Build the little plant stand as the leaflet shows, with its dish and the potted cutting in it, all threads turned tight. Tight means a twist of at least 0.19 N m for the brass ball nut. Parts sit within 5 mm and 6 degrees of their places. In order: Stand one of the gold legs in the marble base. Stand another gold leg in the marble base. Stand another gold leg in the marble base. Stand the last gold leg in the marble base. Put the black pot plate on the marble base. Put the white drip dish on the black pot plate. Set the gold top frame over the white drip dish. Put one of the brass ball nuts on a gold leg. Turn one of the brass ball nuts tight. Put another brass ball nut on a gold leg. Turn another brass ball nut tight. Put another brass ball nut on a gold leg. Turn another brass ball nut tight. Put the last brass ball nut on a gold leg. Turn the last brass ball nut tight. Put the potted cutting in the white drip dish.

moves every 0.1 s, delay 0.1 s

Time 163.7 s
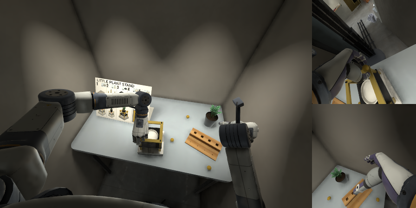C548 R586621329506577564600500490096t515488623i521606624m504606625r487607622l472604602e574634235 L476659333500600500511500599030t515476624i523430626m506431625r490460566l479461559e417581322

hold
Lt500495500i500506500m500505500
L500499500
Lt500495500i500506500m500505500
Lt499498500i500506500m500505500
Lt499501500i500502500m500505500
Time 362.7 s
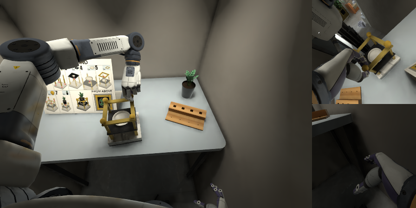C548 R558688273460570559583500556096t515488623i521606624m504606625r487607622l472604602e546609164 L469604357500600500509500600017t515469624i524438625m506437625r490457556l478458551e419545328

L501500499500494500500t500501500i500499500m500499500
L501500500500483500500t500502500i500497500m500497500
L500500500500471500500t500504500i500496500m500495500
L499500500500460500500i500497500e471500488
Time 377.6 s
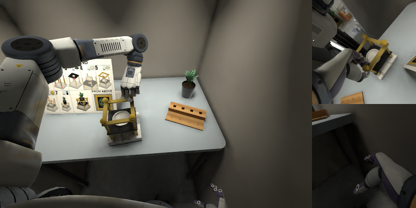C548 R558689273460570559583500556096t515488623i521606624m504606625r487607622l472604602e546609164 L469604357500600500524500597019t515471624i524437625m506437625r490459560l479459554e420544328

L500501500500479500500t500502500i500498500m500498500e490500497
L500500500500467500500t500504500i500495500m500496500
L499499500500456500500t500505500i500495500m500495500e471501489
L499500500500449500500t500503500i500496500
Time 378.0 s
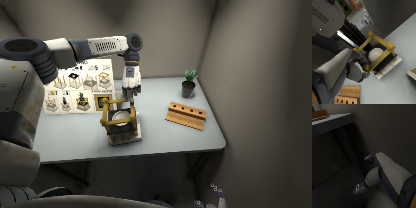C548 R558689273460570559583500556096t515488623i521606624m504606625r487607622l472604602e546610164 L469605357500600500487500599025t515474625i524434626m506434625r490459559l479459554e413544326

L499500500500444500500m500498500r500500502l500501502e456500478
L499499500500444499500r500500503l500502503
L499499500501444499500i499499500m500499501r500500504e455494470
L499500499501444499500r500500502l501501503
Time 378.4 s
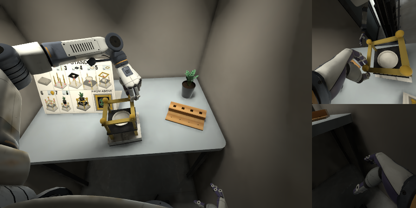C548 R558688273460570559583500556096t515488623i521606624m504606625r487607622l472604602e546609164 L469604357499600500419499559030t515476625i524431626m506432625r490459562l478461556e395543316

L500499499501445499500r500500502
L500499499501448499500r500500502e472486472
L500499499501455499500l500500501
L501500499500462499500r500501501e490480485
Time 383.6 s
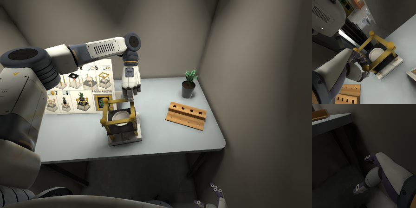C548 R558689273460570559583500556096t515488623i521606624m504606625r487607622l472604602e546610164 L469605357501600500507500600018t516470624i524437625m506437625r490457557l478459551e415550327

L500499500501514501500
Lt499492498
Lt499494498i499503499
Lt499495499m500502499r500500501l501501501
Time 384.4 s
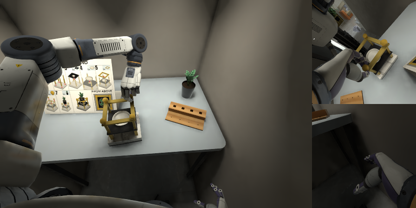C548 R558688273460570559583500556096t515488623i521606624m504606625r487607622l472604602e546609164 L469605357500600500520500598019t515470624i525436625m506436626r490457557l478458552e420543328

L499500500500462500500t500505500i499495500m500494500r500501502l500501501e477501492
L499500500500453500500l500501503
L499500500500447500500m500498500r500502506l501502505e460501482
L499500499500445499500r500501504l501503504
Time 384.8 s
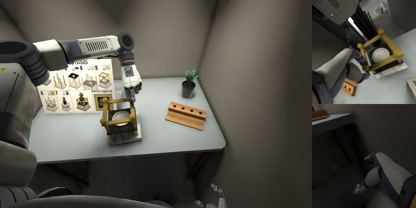C548 R558689273460570559583500556096t515488623i521606624m504606625r487607622l472604602e546609164 L469605357499600500462500593029t515475624i524431625m506431626r490458558l478459553e411544325

L499499499500445499500l501502503e455497473
L499499499500445499500r500500502l501501503
L500499499501446500500e461492469
L500500499501447500500r500500502
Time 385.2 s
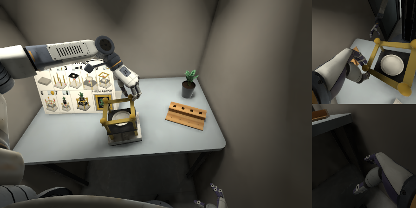C548 R558688273460570559583500556096t515488623i521606624m504606625r487607622l472604602e546609164 L469605357499600499407499537030t515476624i524431625m506431626r490459563l479462558e394544315

L500500499501451499500r500500502l500499501e475486474
L500500499501457499500r500500502
L501499500501463499500e491481486
L501500500500466500500
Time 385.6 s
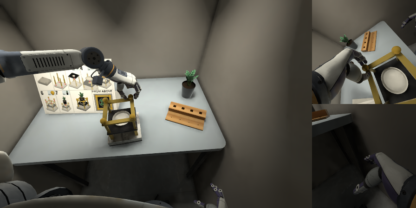C548 R558688273460570559583500556096t515488623i521606624m504606625r487607622l472604602e546609164 L469605357499600500404499471030t515476624i524431625m506431626r490459565l479461559e383538304

L500500499500467500500e498489494
L501500499500468500500e496504497
L500500500500468500500
L500500500500465500500
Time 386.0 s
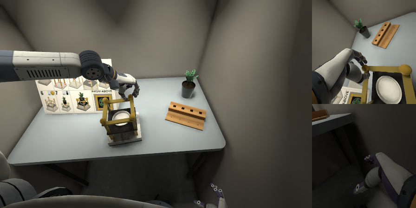C548 R558689273460570559583500556096t515488623i521606624m504606625r487607622l472604602e546610164 L469605357499600499429499430030t515476624i524431625m506431626r490459566l479461559e381535302

L501499500501461500500
L502499501501458500500
L502500501501453500500
L501501501500447500500e539491531
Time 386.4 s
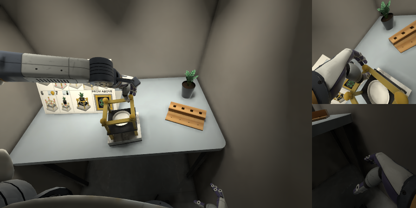C548 R558689273460570559583500556096t515488623i521606624m504606625r487607622l472604602e546610165 L469605357500600500479500402030t515476624i524431625m506431626r490459566l479461559e385535306

L501501500500444500500
L501500500500444501500e550492531
L501500500499453501500
L500500500499463501500
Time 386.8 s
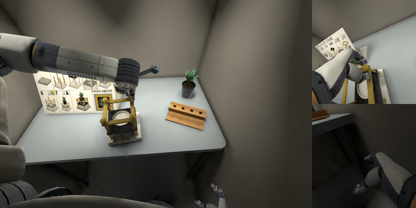C548 R558688273460570559583500556096t515488623i521606624m504606625r487607622l472604602e546609164 L469604357501600501560500420030t515476624i524431625m506431626r490459566l479461559e406531320

L499500499499478501500
L500500499499492501500
L500500500
hold
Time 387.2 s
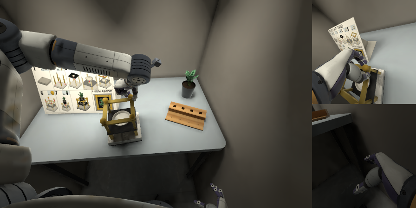C548 R558688273460570559583500556096t515488623i521606624m504606625r487607622l472604602e546609164 L469604357500600500575500433030t515476624i524431625m506431626r490459566l479461559e411532323

hold
L500500500
Lt500495500i500504500m500506500
L499500500
Lt500495500i500504500m500506500
Lt500496500i500505500m500506500
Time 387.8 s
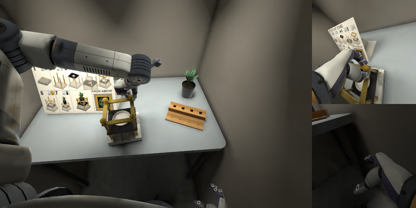C548 R558688273460570559583500556096t515488623i521606624m504606625r487607622l472604602e546609164 L469604357500600500574500433022t515471624i524434625m506436626r490459566l479461559e411532323

Lt500496500m500506499
Lt500500499i500501500m500502499
Lt501487496i499505498m500506497r500500499l500500499
Lt503474490i498511496m499512494r500500497l500500497
Lt504464484i497517494m499518491
Lt504466485r500500497l501499497
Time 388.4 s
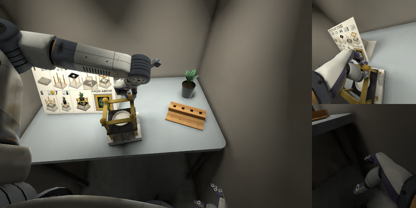C548 R558688273460570559583500556096t515488623i521606624m504606625r487607622l472604602e546609164 L469605357500600500574500433016t515469624i524437625m506439625r490459564l478461557e411532323

Li498517494r500500497l501499498
Ll501499498
Lr500500497l500500498
hold
Lt503471488i497513495m500515493r500499497l500500498
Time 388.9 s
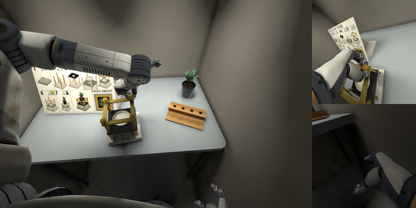C548 R558688273460570559583500556096t515488623i521606624m504606625r487607622l472604602e546609164 L469605357500600500574500433015t515468624i525438625m506439625r490460559l479460554e411532323

L500498500l500499498
Li497514495
L500498501r499499499l500499499
hold
Lt503469486m499516492r500499499
Lt503468486i497516494m499517492r500499499l501502504
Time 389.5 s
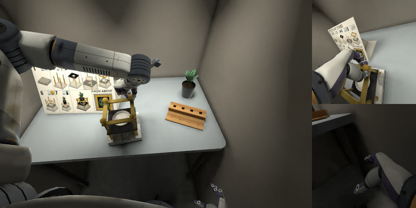C548 R558688273460570559583500556096t515488623i521606624m504606625r487607622l472604602e546609164 L469605357500600500574500433015t515468624i524438625m507439625r490458557l478458551e411532323

hold
Ll502502504
Ll502502503
hold
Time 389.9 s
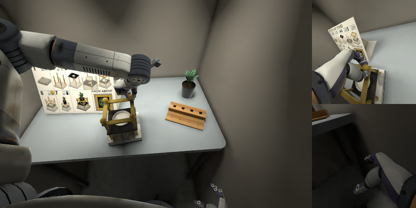C548 R558688273460570559583500556096t515488623i521606624m504606625r487607622l472604602e546609164 L469605357500600500574500433015t515469624i524438625m508439626r490457556l480462556e411532323

Ll502502503
Lm497517491l502502503
hold
hold
hold
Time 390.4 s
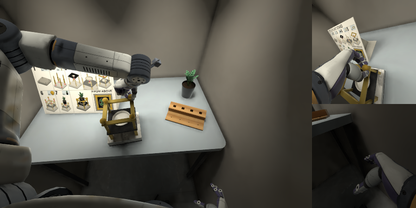C548 R558688273460570559583500556096t515488623i521606624m504606625r487607622l472604602e546609164 L469605357500600500574500433015t515468624i523438625m504439625r490457556l481464559e411532323

L499498500500509500500l500502503
L499498500500521500500e484495491
L499498500500535500500
L499498499500547500500e460500477
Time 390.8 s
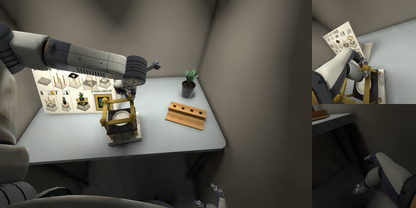C548 R558688273460570559583500556096t515488623i521606624m504606625r487607622l472604602e546609164 L469605357500600499552500415015t515468624i523438625m504440625r490457556l480466562e404531319

L499498499500554499500m501515492
L499499499500555499500l501500500e455507467
L499498499501554499500
L500498499501550500500e470505473
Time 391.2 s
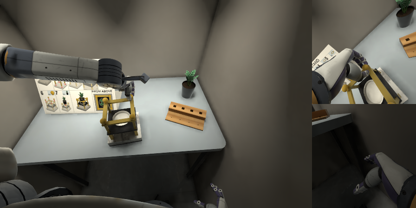C548 R558688273460570559583500556096t515488623i521606624m504606625r487607622l472604602e546609164 L469605357499600499487499401014t516468624i523437625m503440625r490457556l480466562e391533310

L500499500500545500500e482498481
L500499500500539499500
L500498500500536499500
L500498500500534499500e496509498
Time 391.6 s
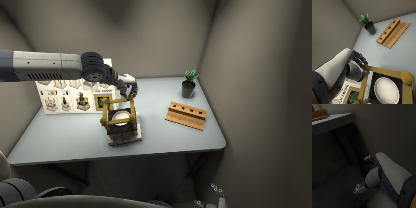C548 R558688273460570559583500556096t515488623i521606624m504606625r487607622l472604602e546609164 L469605357499600500431499427014t516468624i524437625m503440625r490457556l480466562e382534302

L500498500500534499500e497521502
L500498500500535499500e500528506
L500498500500537499500
L500499500500542500500
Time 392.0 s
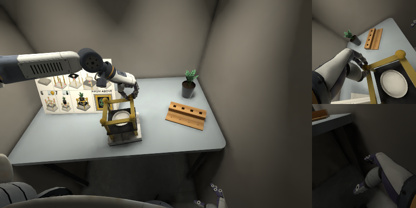C548 R558688273460571559583500556096t515488623i521606624m504606625r487607622l472604602e546609164 L469605357500600500403500476014t517467624i523437625m503441625r490457556l480466562e382544303

L500499500500547500500
L501499500500551500500
L500499499500554500500
L500499499500556500500e541504531
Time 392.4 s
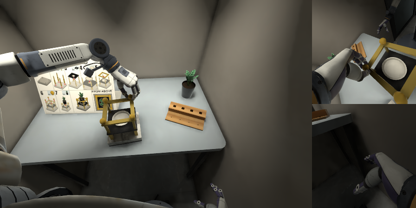C548 R558688273460571559583500556096t515488623i521606624m504606625r487607622l472604602e546609164 L469605357500600500407500537014t519467624i523436625m503441624r490457556l480466562e389547311

L500499499499553501500
L500498498499543501500t496472487
L499498498500533501500t493473487m502510494e526499514
Re501500500 L498498497500523501500i497520493m501507496
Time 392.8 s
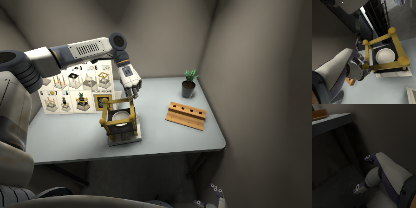C548 R558689273460571559583500556096t515488623i521606624m504606625r487607622l472604602e545610164 L469605357501600500456501590009t525464623i523434626m503446623r490457556l480466562e407550323

L498498497500516501500t490474488m501505497
L497497497501509501500m501504497
Lt489475489m501502498
hold
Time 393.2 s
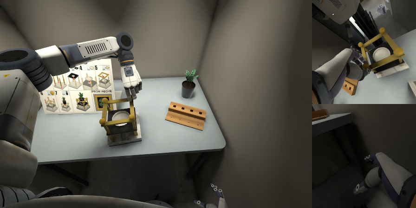C548 R558689273460571559583500556096t515488623i521606624m504606625r487607622l472604602e546609164 L469605357500600500470500595009t525464623i522434626m503446623r490457556l480466562e410550324

hold
L498498498500499501500t494482493i499515495m501502498
L498498497500497501500t497495498i500504499m500501499e497495498
L497498497501492501500t500501500i500499500m500499500l500499500
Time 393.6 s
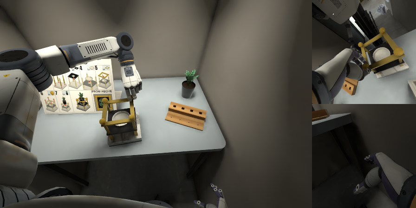C548 R558689273460571559583500556096t515488623i521606624m504606625r487607622l472604602e546609164 L469605357500600499468501595010t526464623i522433626m503446623r490457556l480466562e410549324

L497498497501486500500t499503500i500497500m499496500l500499500
L497498498500479500500t499505500i499495500m499493501r500500501
L497499498500472500500t494508500i500495499m501488501r500501502l500498499
L498500499501464501500t491509500i501500499m503487501r500502506l500497499e470499483
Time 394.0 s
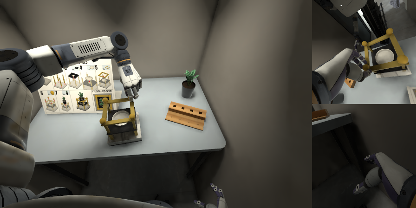C548 R558688273460570559583500556096t515488623i521606624m504606625r487607622l472604602e546609164 L469604357500600499447501585020t525470623i522429626m501439624r490457556l480465562e406549323

L499501500501459501500t492505501i502502500m503491501r500501504l500498500
L500501500500463500500m503498501r500503504l500499500e471497480
L500501499500471499500r500502504l500499500
L500500500500483499500
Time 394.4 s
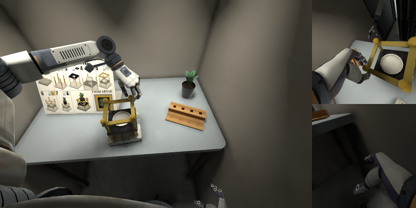C548 R558689273460570559583500556096t515488623i521606624m504606625r487607622l472604602e546610165 L469605357500600500410500543031t516476624i524430626m506430625r490461563l479463561e392549314

hold
Lt499500500r500499501l500499499
Lr500499501
Lr500499501
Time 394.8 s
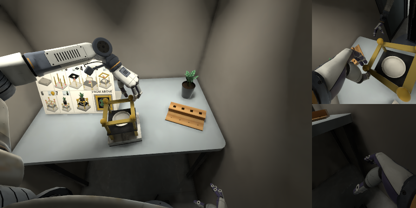C548 R558689273460570559583500556096t515488623i521606624m504606625r487607622l472604602e545610165 L469605357500600500408500538031t515476624i524430626m506430625r490460565l479462561e391549313

Ll500499499
L499500499r500500501
L499501499
hold
hold
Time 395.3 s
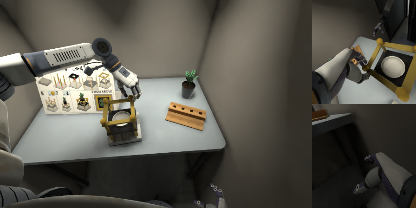C548 R558689273460570559583500556096t515488623i521606624m504606625r487607622l472604602e546610165 L469605357500600500408500538031t515476624i524430626m506430625r490460566l478461560e391549313

hold
L501500501t500495500i500506500m500505500
L502500501
Li500507500m500505500
Lt500496500i500507500m500505500
Lt500501500i500502500m500505500
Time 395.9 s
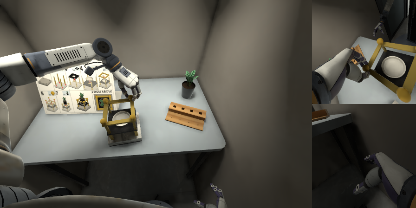C548 R558689273460570559583500556096t515488623i521606624m504606625r487607622l472604602e545610165 L469605357500600500408500538021t515472624i524437626m506436625r490460566l478461560e391549313

Li500501499m500505500
L500500500t500492498i499507498m500503498
Lt502479494i498513496m500508496r500500498l501500498
Lt503473491i497516495m500511494r500500497
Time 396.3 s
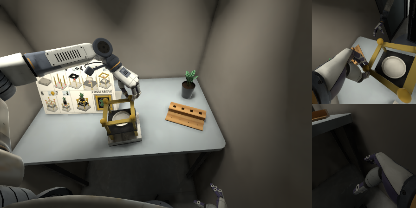C548 R558689273460570559583500556096t515488623i521606624m504606625r487607622l472604602e545610165 L469605357500600500408500538017t515471624i524439626m506439625r490460566l478461559e391549313

Lr500500497l501499497
Lm499512495r500500497
Lt502475491i498516494r500500497l501500498
Lm499511495l502503501
hold
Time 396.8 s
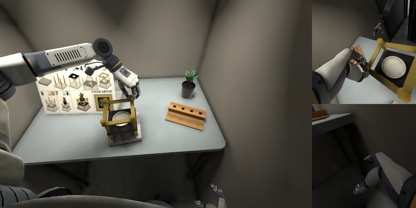C548 R558689273460570559583500556096t515488623i521606624m504606625r487607622l472604602e545610165 L469605357500600500408500538015t515470624i525440626m506440625r490460561l480462556e391549313

Ll502502502
Ll502502503
hold
Li496515495m500510495l502502503
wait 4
L500499500500508500500
